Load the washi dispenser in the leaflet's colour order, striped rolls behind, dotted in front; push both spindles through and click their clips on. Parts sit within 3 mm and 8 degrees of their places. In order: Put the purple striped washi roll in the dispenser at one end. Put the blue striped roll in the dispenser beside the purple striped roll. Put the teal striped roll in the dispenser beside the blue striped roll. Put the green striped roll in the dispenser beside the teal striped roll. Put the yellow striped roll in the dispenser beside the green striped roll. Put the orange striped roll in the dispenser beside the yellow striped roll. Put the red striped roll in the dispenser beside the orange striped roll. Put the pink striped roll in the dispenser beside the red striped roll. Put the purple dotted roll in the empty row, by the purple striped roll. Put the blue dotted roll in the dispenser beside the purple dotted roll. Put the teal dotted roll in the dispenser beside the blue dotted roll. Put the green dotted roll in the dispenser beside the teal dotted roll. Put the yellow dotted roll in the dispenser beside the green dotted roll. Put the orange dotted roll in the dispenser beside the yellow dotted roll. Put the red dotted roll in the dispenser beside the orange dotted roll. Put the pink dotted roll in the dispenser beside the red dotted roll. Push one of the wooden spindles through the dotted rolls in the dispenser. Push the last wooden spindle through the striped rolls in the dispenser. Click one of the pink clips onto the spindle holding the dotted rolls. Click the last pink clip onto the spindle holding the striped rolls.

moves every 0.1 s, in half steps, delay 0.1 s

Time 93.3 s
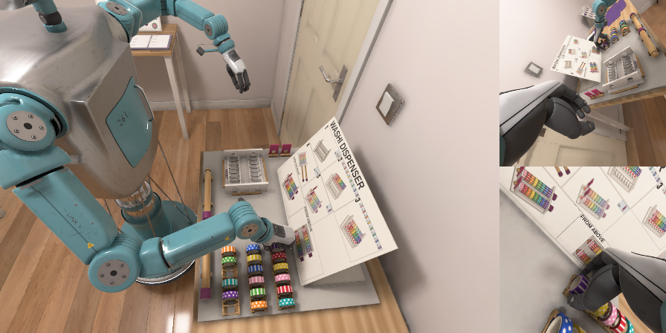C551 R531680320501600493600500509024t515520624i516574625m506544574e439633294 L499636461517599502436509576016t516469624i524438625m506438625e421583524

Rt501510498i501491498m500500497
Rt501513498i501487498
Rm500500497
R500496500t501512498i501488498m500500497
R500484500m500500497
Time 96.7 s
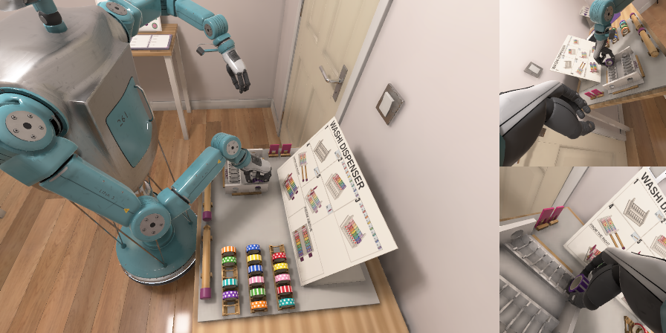C551 R517675377500600495600500509021t515522624i516572625m506545563e444640323 L499636461517599502436509576016t516469624i524438625m506438625e421583524

R499516498497500499500t501509498i501491498
R500514500t500503500i500497500
R499510503497500499500t499500500i500501500
R500506500t499499500i500501500
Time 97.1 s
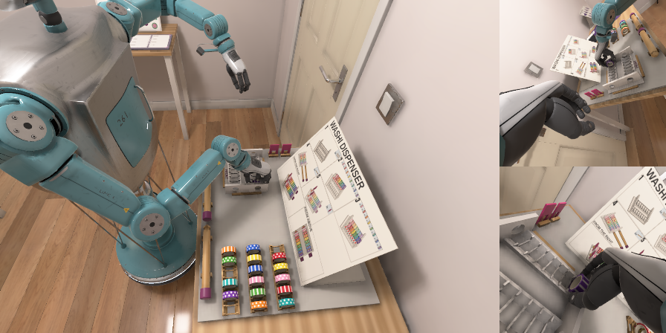C551 R517678377501600493600500509023t516521624i515573625m506545563e444641323 L499636461517599502436509576016t516469624i524438625m506438625e421583524

R500502500t499498500i500502500
Rt499498500i500502500
R500500500t500494500i500504500m500500502
Rt500494500m500499506
Rt500494500
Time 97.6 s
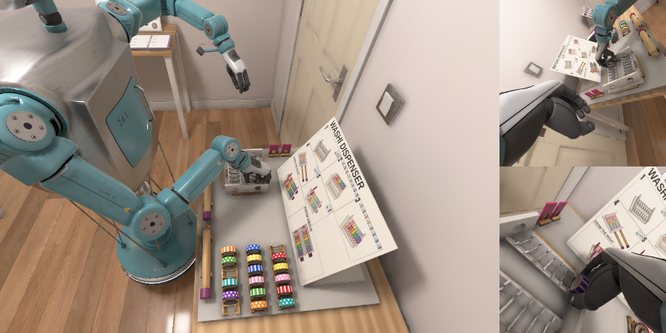C551 R517678377501600493600500509028t515517625i515577625m506545564e444641323 L499636461517599502436509576016t516469624i524438625m506438625e421583524

R500498500m500500506
R499484503m500500506
R500468504
R499452503t500501500e517488497
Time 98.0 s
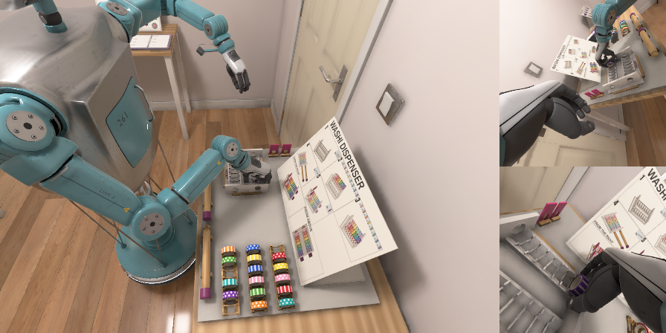C551 R517676377501600493600500509033t515513625i515578625m506544572e445640324 L499636461517599502436509576016t516469624i524438625m506438625e421583524

R499446494t500502500m500500501
R498462462
R496484430501500502500
R497496407
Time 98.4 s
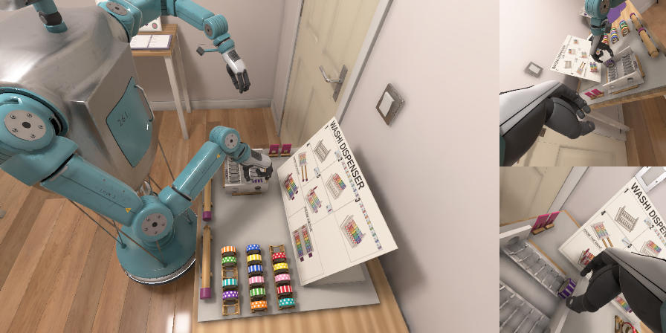C551 R517667372501600493600500509031t516514625i515578625m506544574e445639317 L499636461517599502436510576016t516469624i523438625m506438625e421583524

R497500395503500501500
R495500389503500501500
R494500387503500501500e465484412
R497500388503500501500
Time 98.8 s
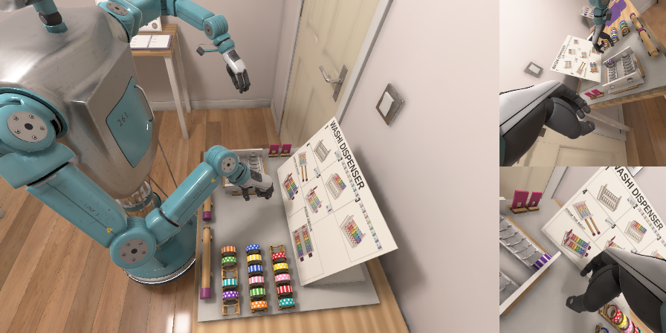C551 R516667350501600495600500509031t515514625i515578625m506544574e438637300 L499636461517599502436510576016t516469624i524438625m506438625e421583524

R497500388
R495500389503500501500
R495500389
R495500389503502501500
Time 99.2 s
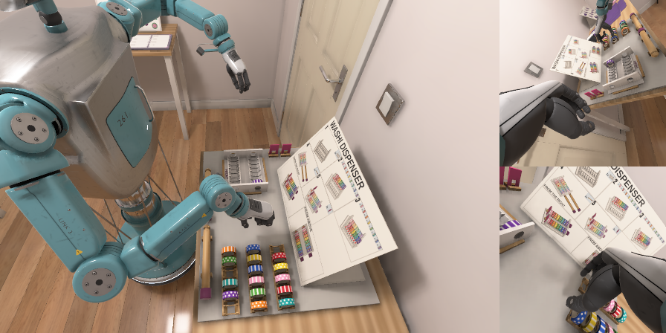C551 R515667327501600497600500510031t515514625i515578625m506544574e430632284 L499636461517599502436510576016t516469624i524438625m506438625e421583524

R496504394503502501500
R498516413503500501500
R498528437
R499532466
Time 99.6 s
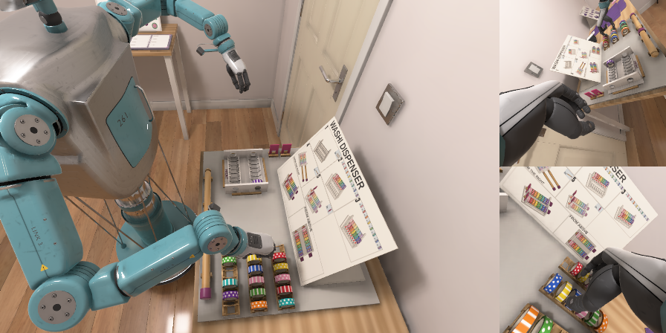C551 R514669307500600499600500509031t515514625i515578625m506544574e423627275 L499636461517599502436510576016t516469624i524438625m506438625e421583524

R499526487
R501516497
hold
hold
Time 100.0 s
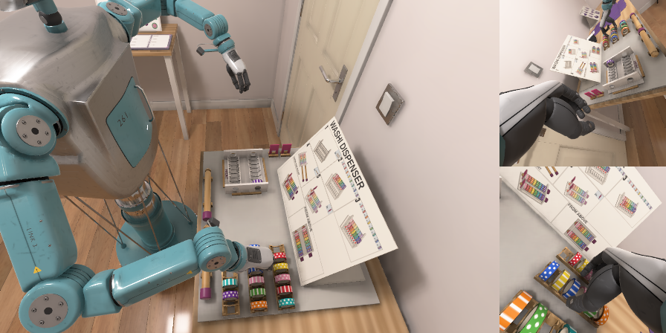C551 R514674303500600499600500509031t515514625i515578625m506544574e422627276 L499636461517599502436509576016t516469624i524438625m506438625e421583524

hold
R498512501
R498522501
R500528500
R500526500t500503500i500497500
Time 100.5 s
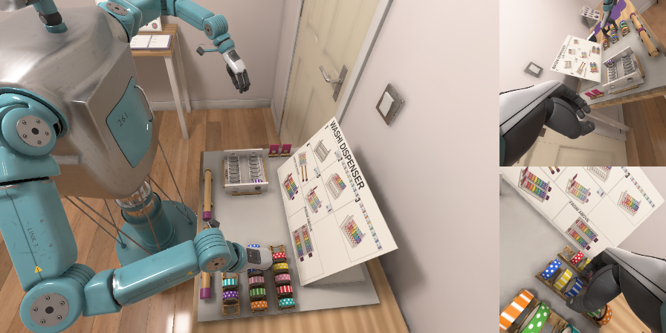C551 R514677303500600499600500509031t515514625i515578625m506544574e422628277 L499636461517599502436509576016t516469624i524438625m506438625e421583524

R500520500t500508500i500492500
R500512500t500505500i500495500
Rt500505499i500496499
Rt500509498i501492498m500500497
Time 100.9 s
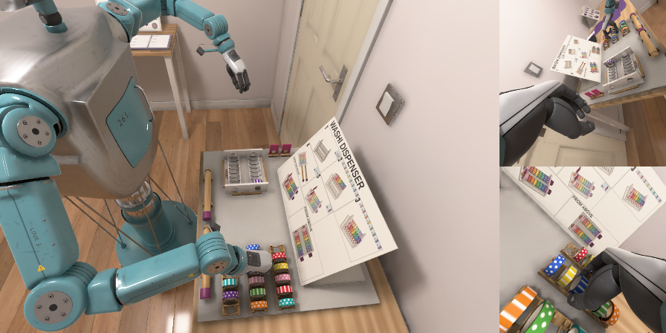C551 R514680303500600499600500509024t516519625i515573625m506544574e421629277 L499636461517599502436509576016t516469624i524438625m506438625e421583524

Rt500513498i501488498
Rm500500497
R500496500t501512498i501488498m500500497
R500484500i501487498m500500497
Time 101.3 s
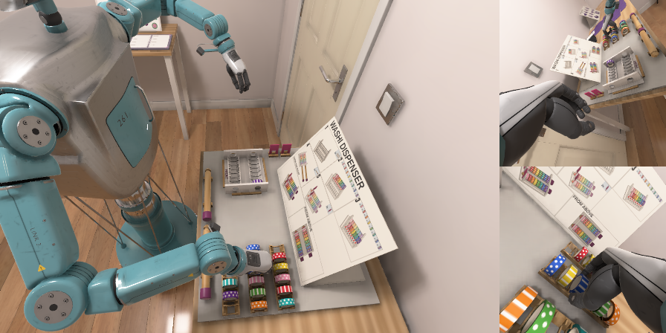C551 R514680303500600499600500509021t515522624i515572625m506544571e421629277 L499636461517599502436509576016t516469624i524438625m506438625e421583524

R500466500m500500497
R502442503m500500497
R502426511
R501436534497500499500i502488497m500500497
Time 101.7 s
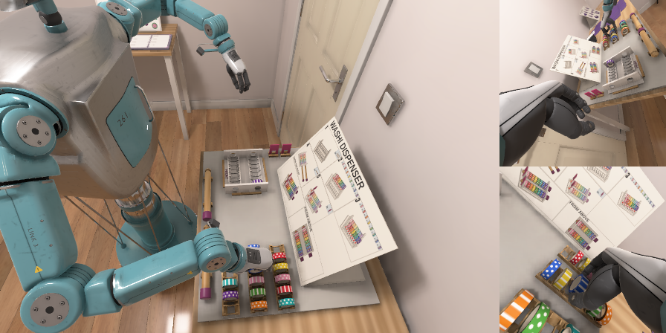C551 R514671304500600499600500509021t515521624i515571625m506544567e423626275 L499636461517599502436509576016t516469624i524438625m506438625e421583524

R501458562496500500500
R503480589493500500500
R502492603491500501500m500501498
R502498610490500499500
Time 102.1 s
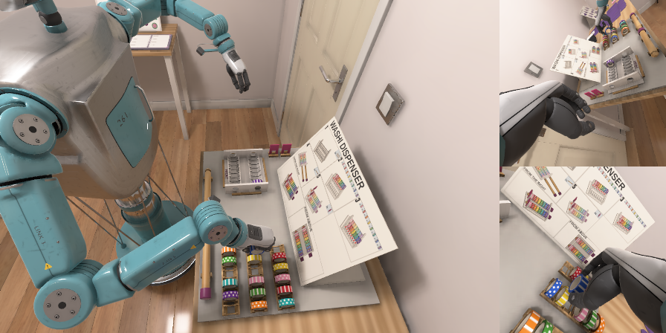C551 R514664315501600496600500509021t515521624i515571625m506544564e428628279 L499636461517599502436509576016t516469624i524438625m506438625e421583524

R503500612490500499500
R503500612490500499500
R505500611490500499500
R505498611490500499500e547510581
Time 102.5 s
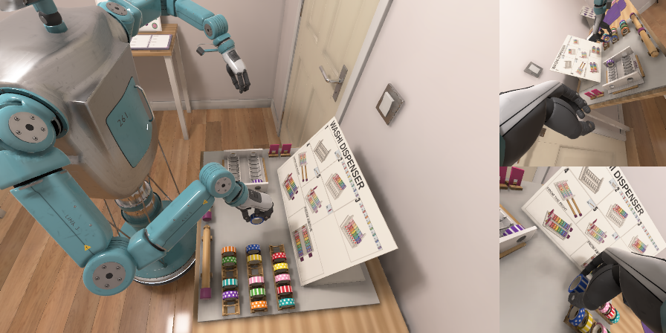C551 R515663338501599489600500509021t515521624i516571625m506545563e438635295 L499636461517599502436509576016t516469624i524438625m506438625e421583524

R502498610490500499500
R502500610490500499500
R502500610491500501500
R503500609493500500500
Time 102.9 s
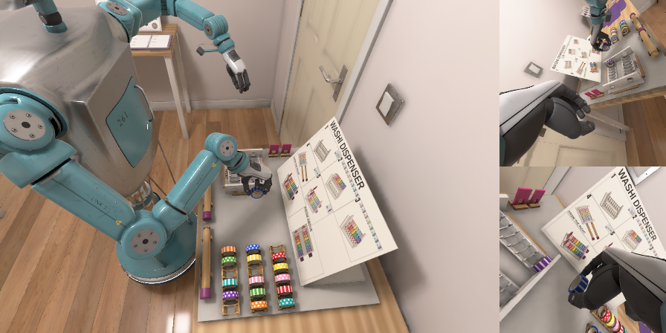C551 R516663364502598480600500509021t515521624i516571625m506545563e449636318 L499636461517599502436509576016t516469624i524438625m506438625e421583524

R504500602492500498500
R502506582492498498500
R501516557495498499500
R501536525
